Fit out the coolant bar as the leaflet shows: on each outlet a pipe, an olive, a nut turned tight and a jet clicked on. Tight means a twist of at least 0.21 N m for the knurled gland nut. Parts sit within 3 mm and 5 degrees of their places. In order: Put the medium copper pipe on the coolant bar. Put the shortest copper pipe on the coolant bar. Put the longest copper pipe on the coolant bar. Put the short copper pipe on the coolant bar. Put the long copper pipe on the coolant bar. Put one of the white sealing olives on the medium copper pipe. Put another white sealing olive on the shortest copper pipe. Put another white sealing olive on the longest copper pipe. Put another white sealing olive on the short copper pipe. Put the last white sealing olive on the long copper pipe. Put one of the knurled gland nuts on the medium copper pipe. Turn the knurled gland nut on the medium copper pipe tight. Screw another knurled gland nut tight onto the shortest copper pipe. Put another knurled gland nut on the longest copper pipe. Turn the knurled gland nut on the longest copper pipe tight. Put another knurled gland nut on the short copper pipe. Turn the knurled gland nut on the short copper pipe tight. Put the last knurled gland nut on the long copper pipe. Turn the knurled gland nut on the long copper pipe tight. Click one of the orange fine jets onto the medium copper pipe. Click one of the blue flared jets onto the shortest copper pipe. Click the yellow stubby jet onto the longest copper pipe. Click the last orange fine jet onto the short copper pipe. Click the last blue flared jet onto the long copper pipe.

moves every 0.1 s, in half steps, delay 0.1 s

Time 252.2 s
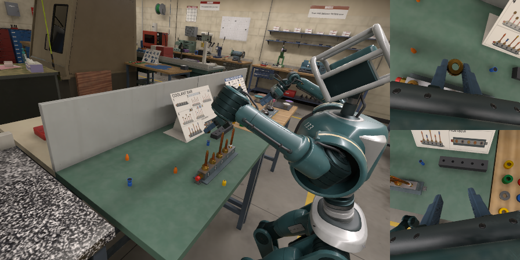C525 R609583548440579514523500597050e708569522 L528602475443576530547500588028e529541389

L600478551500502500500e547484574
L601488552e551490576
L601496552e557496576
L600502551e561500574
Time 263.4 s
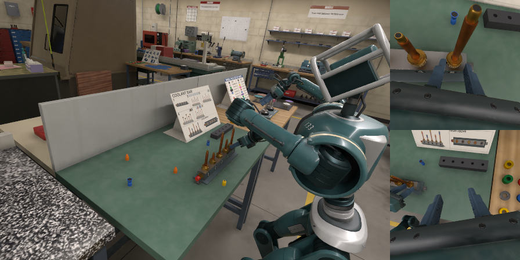C525 R609583548440579514523500597050e708569522 L567633498449572548569500573037e547558425

L450502535e487506490
L469500497e479496481
L509500455e483488483
L547500443e499488496
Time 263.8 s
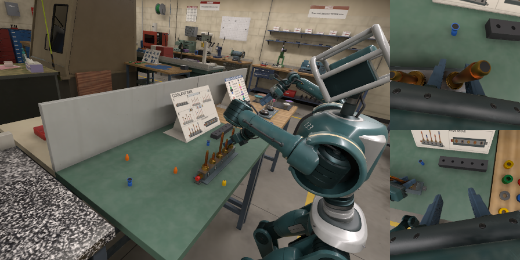C525 R609583549440579514523500597050e708569523 L559633502450572549569500572037e545559423

L557508458
L538504496
L502500531
L475502538500498500500
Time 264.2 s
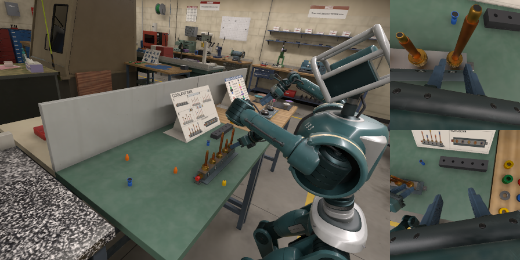C525 R609582548440579514523500597050e708569523 L568633498449572548569500572036e546558425

L477504519501486499500
L492504497501474499500
L500502489500478500500
hold
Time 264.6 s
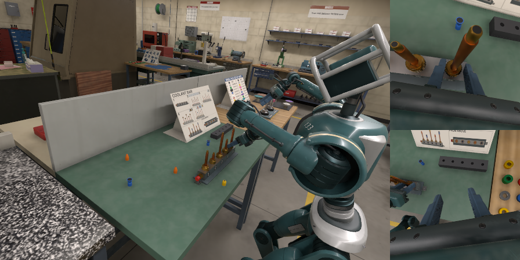C525 R609583548440579514523500597050e708569522 L564634500444572541559500581035e548560427

hold
hold
L500500500500500500465
hold
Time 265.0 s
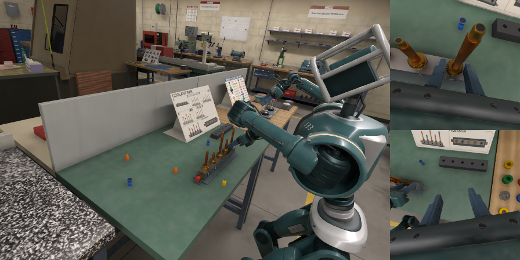C525 R609583548440579514523500597050e708569523 L564634499443572540558500582035e549561427

hold
hold
L500500500500504500500
L500500500500516500500
L500500500500532500500
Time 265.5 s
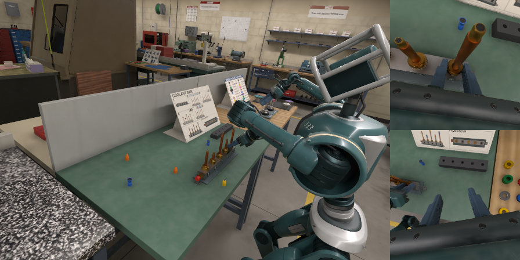C525 R609583548440579514523500597050e708569523 L564634499443572540558500581029e549561427

L500500500500540500500e471478470
L500500500500538500500
L500500500499526501500
hold
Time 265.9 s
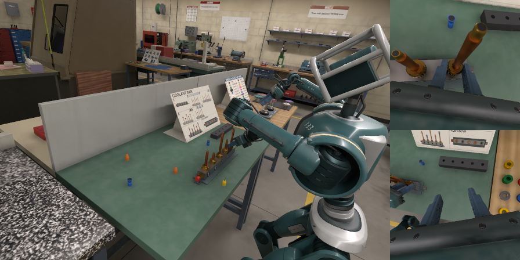C525 R609583548440579514523500597050e708569523 L564634499455572553576499565029e543558422

hold
L501500499499518501500
L501500499499530501500
L503500497499524501500
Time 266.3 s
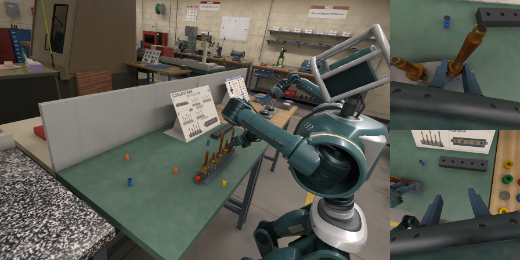C525 R609583548440579514523500597050e708569523 L564634500459572557581499559029e541557420

L500500497
L500500497
hold
L500500497499502501517
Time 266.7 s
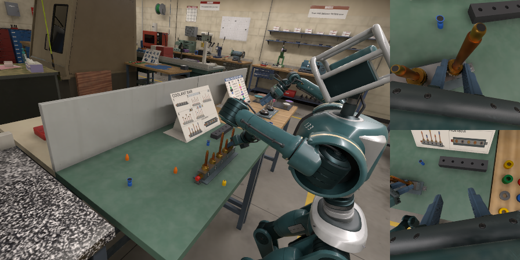C525 R609583548440579514523500597050e708569523 L564634500465571561587500550029e539557417

hold
hold
hold
L501496499
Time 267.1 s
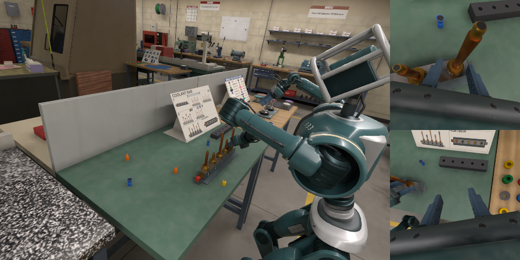C525 R609583548440579514523500597050e708569523 L564634499465572561587500549046e539556417

L510476485
L517452469
L519424468499500499500e498442472
L513406476e500432466
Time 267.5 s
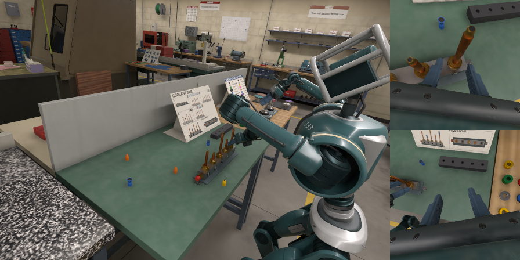C525 R609583548440579514523500597050e708569523 L566627495465572560587500549046e539553415

L499396484e498432458
L483398488499502499500e495440449
L459406484
L438422474
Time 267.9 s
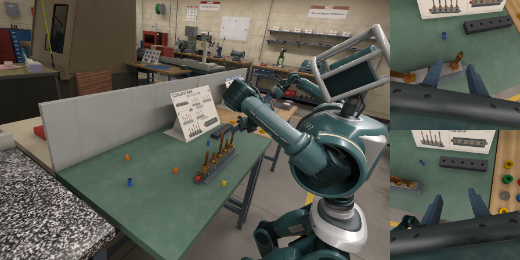C525 R609583548440579514523500597050e708569523 L565605492467573560587500549046e538539406

L420444466499502499500
L409464463
L401480462497500500500e467504418
L400494458497500500500e473510420
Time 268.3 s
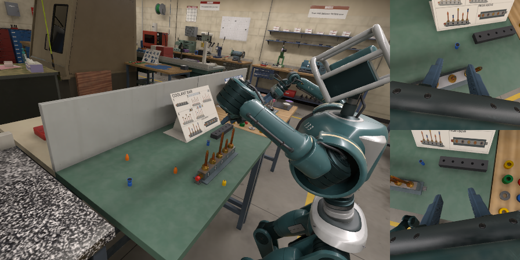C525 R609583548440579514523500597050e708569523 L547594484468573560588500548046e532536389

L402504456497502500500e474518422
L403512455
L406520452499500499500
L410530448499500499500
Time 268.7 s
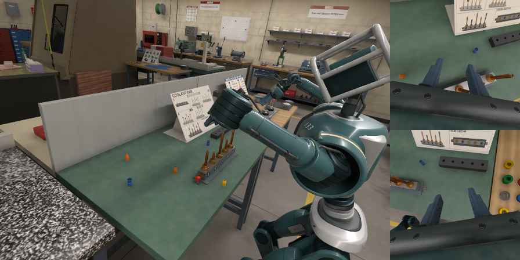C525 R609583548440579514523500597050e708569522 L527595475469574559588500547046e526539372

L416544445497502500500e487536435
L423552444e491534439
L436564443499502499500e492540443
L443572441e495542449
